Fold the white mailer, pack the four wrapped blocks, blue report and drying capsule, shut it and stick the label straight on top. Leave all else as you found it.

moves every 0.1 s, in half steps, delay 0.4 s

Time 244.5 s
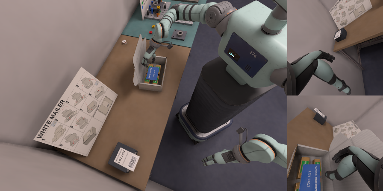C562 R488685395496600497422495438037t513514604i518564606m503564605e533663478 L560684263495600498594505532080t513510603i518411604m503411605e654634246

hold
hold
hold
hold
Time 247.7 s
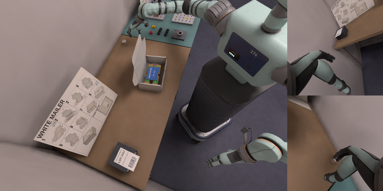C562 R457699479500600499400500499052t512507604i518572606m503572605e552664490 L562684262495600498594505533080t513510603i518411604m503411605e656634247

R465496514
hold
R500494500
hold
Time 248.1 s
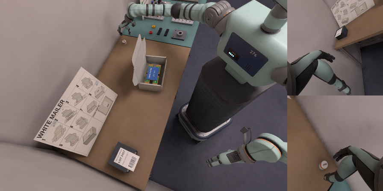C562 R439701487501600499400501510052t512507604i518572606m503572605e535662481 L561684262495600498594505533080t513510603i518411604m503411605e656634247

hold
hold
hold
R501494498
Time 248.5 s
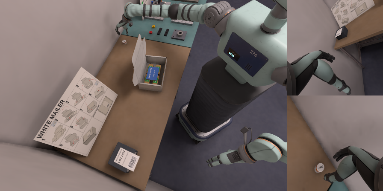C562 R438701488500600500401500510052t512507604i518572606m503572605e533662479 L562684262495600498594505533080t513510603i518411604m503411605e656634247

R502494497
hold
R501496498
hold
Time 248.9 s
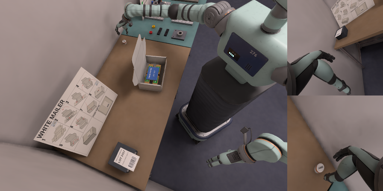C562 R437700487500600500401500510052t512507604i518572606m503572605e533662479 L561684262495600498594505533080t513510603i518411604m503411605e656634247

hold
R499514497
R496532495
R494548494
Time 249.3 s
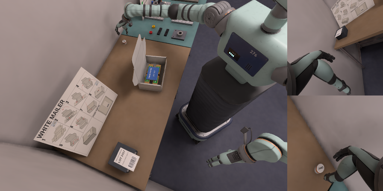C562 R437700487500600500401500510052t512507604i518572606m503572605e533662479 L561684262495600498594505533080t513510603i518411604m503411605e656634247

R494558494
R498552496
R501544498
R503534499
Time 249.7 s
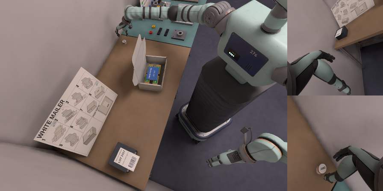C562 R436708486501600500401501511052t512507604i518572606m503572605e532665477 L562684262495600498594505533080t513510603i518411604m503411605e656634247

R503524499
R503512499
R503502499
hold
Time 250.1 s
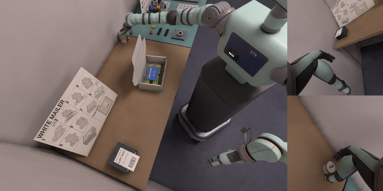C562 R436719486500600500401500510052t512507604i518572606m503572605e531668473 L561684262495600498594505533080t513510603i518411604m503411605e656634247

hold
hold
hold
R503496502
hold
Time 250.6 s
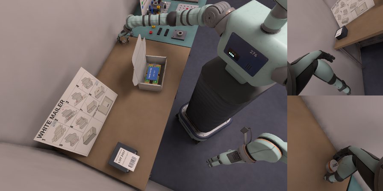C562 R436721486500600500401500510052t512507604i518572606m503572605e530669472 L561684262495600498594505533080t513510603i518411604m503411605e656634247

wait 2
Rt500506500i500496500m500495500
hold
Ri500496500m500495500
Rt500505500i500496500m500495500
Ri500495500m500495500
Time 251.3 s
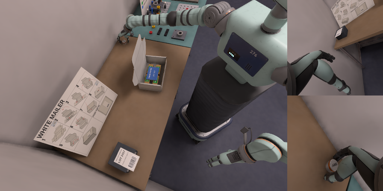C562 R436721486500600500401500510048t512509605i518570606m503570605e531669472 L561684262495600498594505533080t513510603i518411604m503411605e656634247

Rt500504500i500495500m500495500
Rt500504500i500494500m500495500
Rt500504500i500494500m500495500
Rt500504500i500494500m500495500
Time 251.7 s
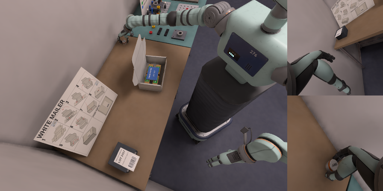C562 R436721486500600500401500510037t512515605i518565606m503564605e531669472 L561684262495600498594505533080t513510603i518411604m503411605e656634247

Rt500504500i500494500m500495500
Rt500499500i500499500m500494500
Rt500505499i500496499m500499499
Rt501513497i500492498m500497498
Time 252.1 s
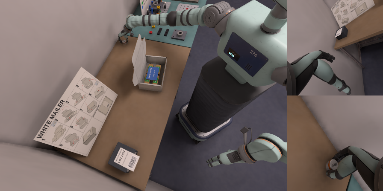C562 R436721486500600500401500510028t512518605i518559606m503558606e531669472 L561684262495600498594505533080t513510603i518411604m503411605e656634247

Rt502522494i499488496m500496497
Rt502522494i499487496m500494498
Ri499486496m501493498
hold
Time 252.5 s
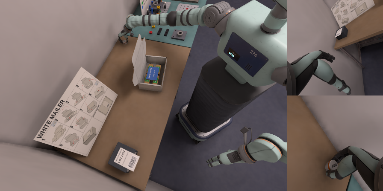C562 R436720486500600500401500510027t512518605i518557605m503557605e531669472 L561684262495600498594505533080t513510603i518411604m503411605e656634247

hold
R503472499
R506444499
R521428492499498502500
